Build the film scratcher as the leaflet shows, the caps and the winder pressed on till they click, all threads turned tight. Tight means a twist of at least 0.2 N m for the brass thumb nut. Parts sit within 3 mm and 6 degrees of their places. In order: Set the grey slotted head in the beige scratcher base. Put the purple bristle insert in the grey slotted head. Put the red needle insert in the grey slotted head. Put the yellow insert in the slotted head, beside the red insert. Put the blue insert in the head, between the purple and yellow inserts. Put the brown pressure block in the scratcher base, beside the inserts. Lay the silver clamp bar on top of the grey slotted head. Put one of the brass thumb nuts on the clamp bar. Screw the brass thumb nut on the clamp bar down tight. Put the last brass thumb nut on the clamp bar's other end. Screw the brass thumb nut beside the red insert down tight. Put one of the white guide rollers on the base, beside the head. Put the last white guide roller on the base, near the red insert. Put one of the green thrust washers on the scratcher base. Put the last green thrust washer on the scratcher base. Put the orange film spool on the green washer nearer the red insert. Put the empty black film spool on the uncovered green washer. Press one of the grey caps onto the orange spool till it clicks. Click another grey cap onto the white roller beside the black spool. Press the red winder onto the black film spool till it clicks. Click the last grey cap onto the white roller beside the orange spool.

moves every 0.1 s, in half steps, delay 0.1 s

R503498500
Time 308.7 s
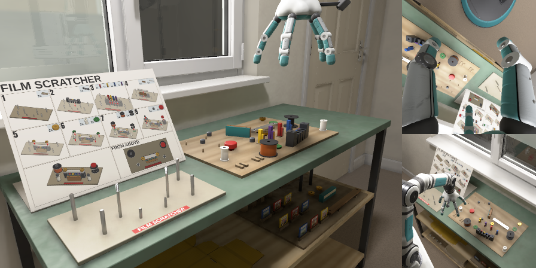C517 R554513440500600500408500461158t500410647i585472647m553573647r447573647l415472647e625394392

B503503500
B510511500
B520522500
B529532500
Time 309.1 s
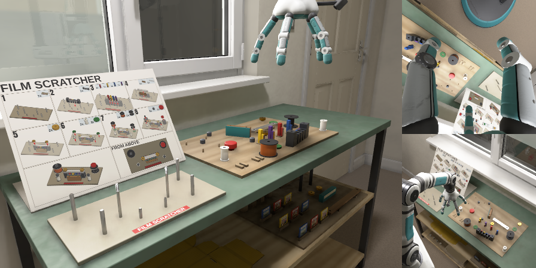C517 R551512441500600500408500461158t500410647i585472647m553573647r447573647l415472647e623394393

B536539500
B540542500
B540542500
B537540500
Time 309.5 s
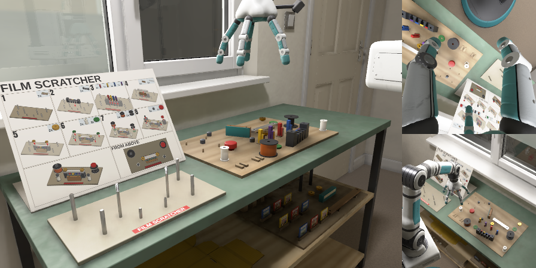C517 R528513449500600500408500461158t500410647i585472647m553573647r447573647l415472647e603394400

B531534500
B524526500
B515516500
hold
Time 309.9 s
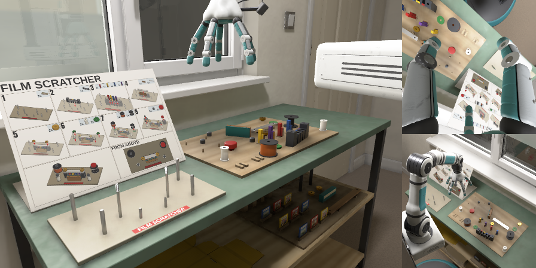C517 R511513455500600500408500461158t500410647i585472647m553573647r447573647l415472647e584394407

hold
hold
hold
hold
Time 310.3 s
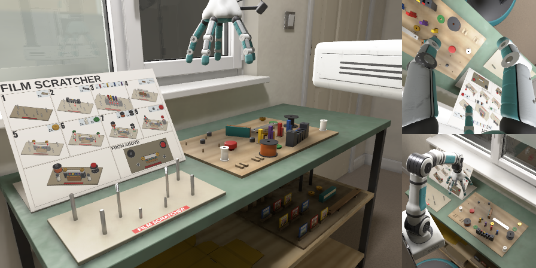C517 R511513455500600500408500461158t500410647i585472647m553573647r447573647l415472647e582394408

hold
hold
hold
Ri501500500l499500500
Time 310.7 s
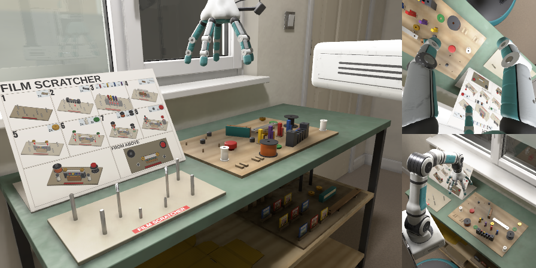C517 R511513456500600500408500461158t500410647i585472647m553573647r447573647l415472647e582394408

Ri506498497l494498497
Ri514496493l486496493
Ri517494490l483494490
Ri520494487l480494487
hold
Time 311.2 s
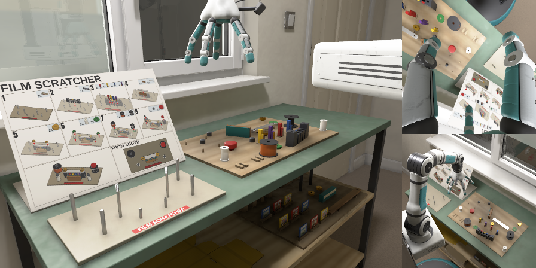C517 R511513456500600500408500461158t500410647i597468641m553573647r447573647l403468641e582394408

Ri510497492l490497492
hold
hold
R507498501500508500500t500502500m499498500r501498500
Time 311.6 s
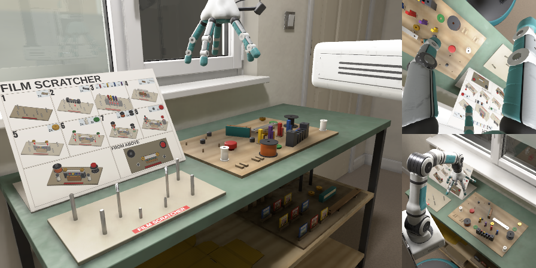C517 R511513456500600500408500461158t500410647i612464630m553573647r447573647l388464630e582394408

R512498505500518500500t500506500m497495500r503495500
R520498510500534500500t500509500m495493500r505493500
R531498514500548500500t500510500m494492500r506492500
R541498520501566501500t500509500m494492500r506492500
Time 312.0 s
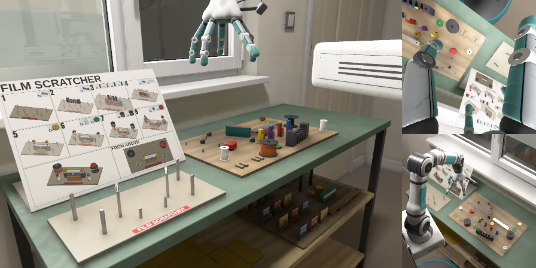C517 R513513457500600500403500474152t500416647i613464630m550568647r450568647l387464629e582394408

R548498524501582501500t500507500m494492500r506492500
R551498527500588500500t500506500m494491500r506491500
R553498528500592500500t500505500m494491500r506491500
R555498528500592500500t500506500m493491500r507491500
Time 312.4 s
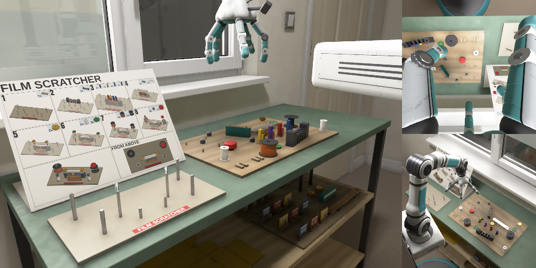C517 R522513462500600500405500531128t500427647i613464629m542558647r458558647l387464629e587393408

R555498528500592500500t500507500m493491500r507491500
R555498528501594499500t500508500m493491500r507491500
R554498530501594499500t500508500m493491500r507491500
R553498528500592500500t500508500m493491500r507491500
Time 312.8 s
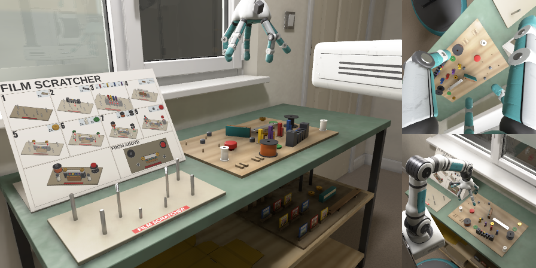C517 R533513469500600500448500586105t500435647i613464629m534547647r466547647l387464629e591392408

R553498528500592500500t500508500m493491500r507491500
R554502530500592500500t500508500m493490500r507490500
R555508528500592500500t500509500m493490500r507490500
R554522527501592499500t500510500m497495500r503495500
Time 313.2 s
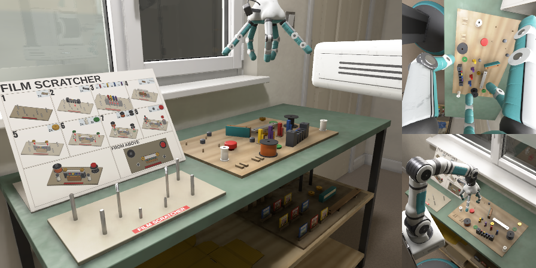C517 R545513475500600500516500599080t500445647i613464629m526536647r474536647l387464629e594392409

R554538527501592499500t500511500m497495500r503495500
R553558528500594500500t500511500m497496500r503496500
R554574530500594500500t500511500
R555586528501592499500t500506500
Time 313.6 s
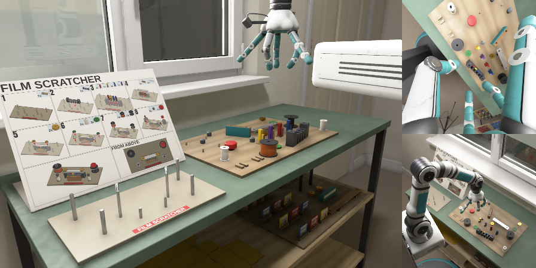C517 R556522481500600500576500565060t500458647i613464629m521529647r479529647l387464629e594393414

R554594527501592499500t500502499m499499499r501499499
R554598527503592500500t500502500
R553596528503592500500t500502500
R550592526500584500500m501501500
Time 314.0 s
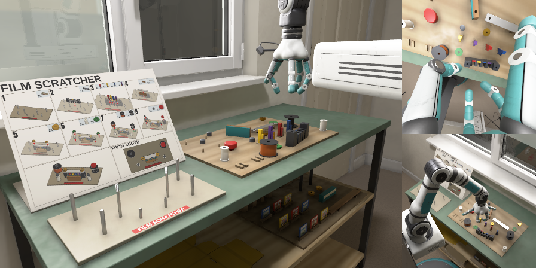C517 R567542488500600499600500500052t500464647i613464629m519527646r481527646l387464629e592400430

R542588522500574500500
R534574517503558500500
R525556511503540500500
R516536506503522500500r499501500
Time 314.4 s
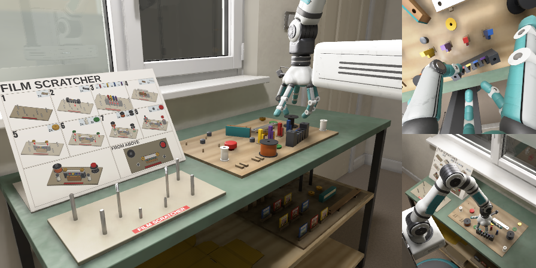C517 R576561493500600499585500447052t500466647i613464629m520528646r481527646l387464629e591410445

R507522501501510499500
R503510500
hold
hold
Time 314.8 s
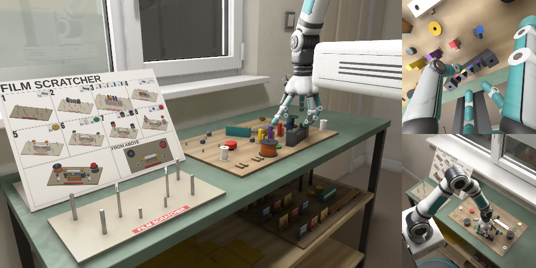C517 R578567494500600500578499438052t500466647i613464629m520528646r480528646l387464629e591414450

hold
hold
hold
R503496497
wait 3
R503510500t500504499m498498500r502498500
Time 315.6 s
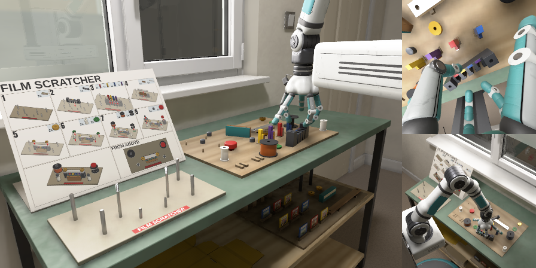C517 R578567494500600500578499438053t500466647i613464629m520528646r480528646l387464629e591413449

R504522501t500506499m497496500r502497500
R503536500t500505500r502497500
R501542499t500504500m497496500r502497500
R501534499t500504500m497496500r502497500
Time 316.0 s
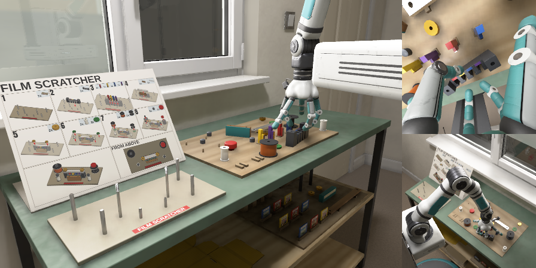C517 R579572494501600500578499438045t500471646i613464629m518525646r481525646l387464629e590417453

R503520500t500504500m497496500r502497500
R503508500t500504500m497496500r502497500
R501502499t500504500m497496500r502497500
Rt500504500m497496500r503497500
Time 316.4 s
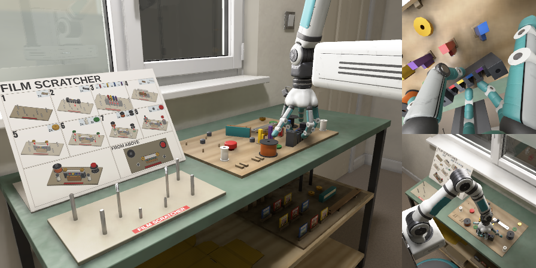C517 R579577494501600500578499438036t500475646i613464629m515520647r484522646l387464629e589421456

Rt500504500m497496500r503497500
Rt500499500m497496500r503496500
Rm500499500r502496500
Rr502496500
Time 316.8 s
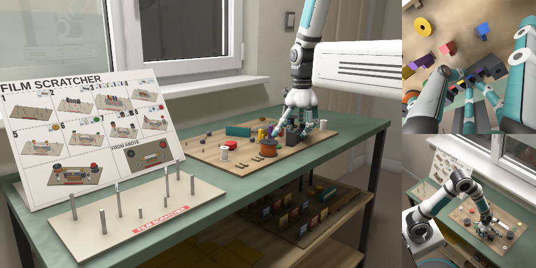C517 R579577494500600500578500438028t500478647i613464629m512517647r487519646l387464629e589421456

Rr503496500
R501496499r503496500
R501492499r503496500
R500486500t500503499m498497499r501497499
R500480500t500508497i498500502m495494497r503494496l502500502
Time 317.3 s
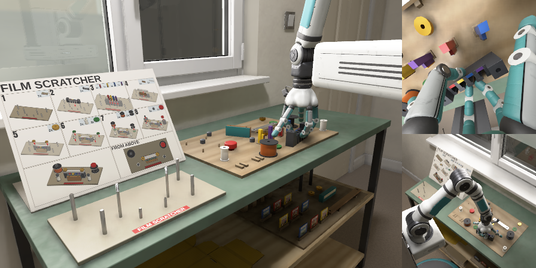C517 R579577494500600500578499438026t500476647i613464629m512517647r489515648l387464629e589420456

R503476500t500511495i494502505m494492495r505492494l506502505
R503476500t500511495i492502507r505492494l508502507
R501484499t500505498i494502505m497496498r503496498l506502505
R501494499t500502499i494502505m498498499r502498499l506502505
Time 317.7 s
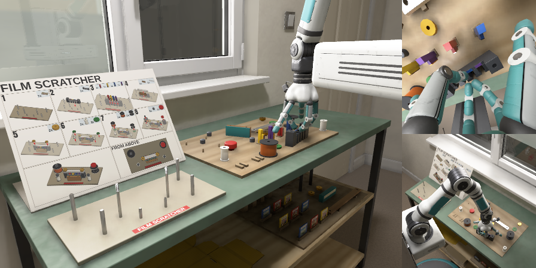C517 R579572494500600500578500438009t500486642i608465634m507510643r493509643l392465634e590417453

Rt500494505i506498494m502504504r498504504l494498494
Rt500496505m501502504r500502504
Rt500498504i509497492m500501503
Rt500504501m498497501r502498501
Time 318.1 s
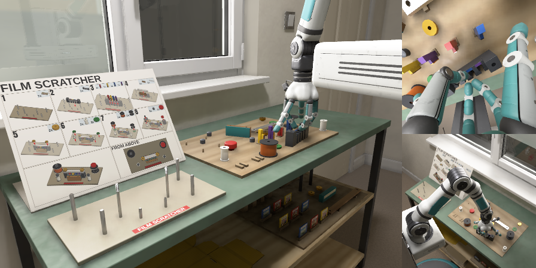C517 R579572494500600500578499438013t500483646i606465635m508511646r492510646l393465635e590417453

Rt500506500m497496500r503496500
Rt500506500m497496500r503495500
Rt500506500m496495500r505494502
R501496499t500506499m495494501r505495501
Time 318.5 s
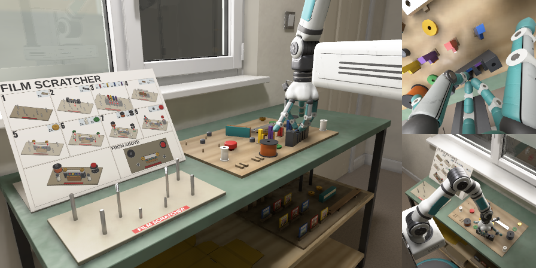C517 R579572494500600500578499438006t500489647i611464631m507508647r493508648l392465633e590417453

R501486499t500506500m495495501
R501480499t500504497m494495495r507493496l496499496
Rt500508495i498501502m491492494r509491494l499500499
Rt500504497i496501503m494495497r506494496l501500501
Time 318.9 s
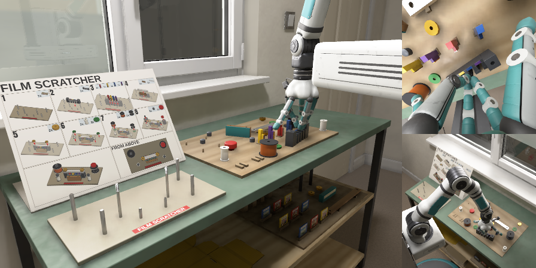C517 R579570494500600500578499438000t500494647i611464631m506505650r494505651l392465633e591415451

Ri496501503l501500501
Rt500503499m494496498r505496497l499500499
Rt500494500i502500499m500504500r500504500l498499498
R501498499501500501500t500483501i505499496m507513499r491516500l496499497
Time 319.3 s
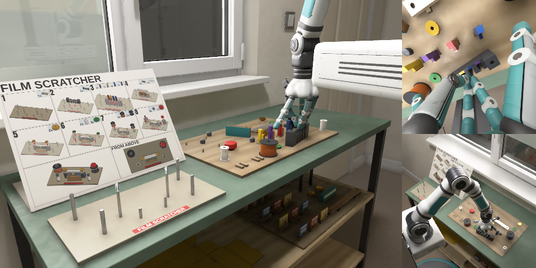C517 R579569494500600500578499438000t500493647i606465635m506504650r494504650l394465635e591415451

Rt500478500i506498495m513521498r487522497
Rm513520497
Rt500487499r491514498l495499496
Rm505508499r496507499
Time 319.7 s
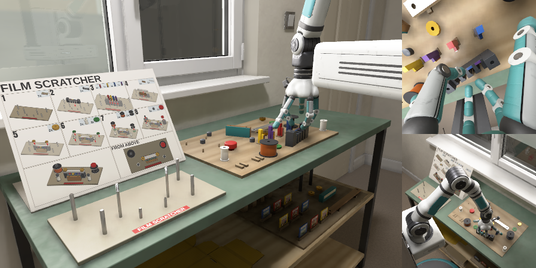C517 R579569494500600500578500438036t500473647i612464630m515520648r484521648l391465633e591415451

hold
Rl499499498
hold
Rl498499497
